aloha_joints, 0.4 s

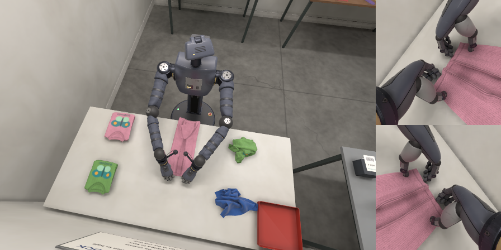R joints 73 7 -63 38 67 -57 -4, 741 -56 16, -8 4 -100, 86 50 -5, 46, tips 15 16 124, 21 77 125, 4 77 125, -13 77 122, -28 80 110. L joints 80 11 -87 40 87 -49 -1, 740 62 16, -7 -3 -100, -87 49 5, 45, tips 15 -17 124, 21 -76 126, 4 -77 125, -13 -77 122, -27 -79 110. Torso joints 586. Base. Camera 929 98 1298, -41 -7 -91, -18 98 1
[1.401, 0.186, -1.519, 0.695, 1.523, -0.857, -0.014, 0.47, 0.015, -0.017, 0.124, 0.021, -0.076, 0.126, 0.004, -0.077, 0.125, -0.013, -0.077, 0.122, -0.027, -0.079, 0.110, 1.275, 0.131, -1.108, 0.665, 1.171, -0.994, -0.074, 0.48, 0.015, 0.016, 0.124, 0.021, 0.077, 0.125, 0.004, 0.077, 0.125, -0.013, 0.077, 0.122, -0.028, 0.080, 0.110, 0.586, 0.000, 0.000, 0.000]

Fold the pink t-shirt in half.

[1.396, 0.192, -1.521, 0.703, 1.521, -0.857, -0.012, 0.29, 0.016, -0.030, 0.123, 0.021, -0.068, 0.124, 0.004, -0.074, 0.125, -0.013, -0.070, 0.122, -0.027, -0.073, 0.110, 1.268, 0.141, -1.109, 0.685, 1.168, -0.998, -0.064, 0.29, 0.016, 0.030, 0.123, 0.021, 0.071, 0.124, 0.004, 0.074, 0.125, -0.013, 0.072, 0.122, -0.028, 0.073, 0.110, 0.586, 0.000, 0.000, 0.000]
